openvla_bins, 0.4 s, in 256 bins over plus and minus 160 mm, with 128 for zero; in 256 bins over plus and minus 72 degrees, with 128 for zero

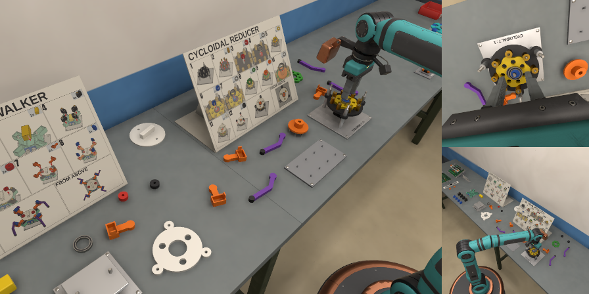R 419 -179 1153, -8 72 69, -71 45 -55, 39. Base. Camera 741, 7 -72 -69

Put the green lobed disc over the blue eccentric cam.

127 87 146 128 127 127 90 128 128 128
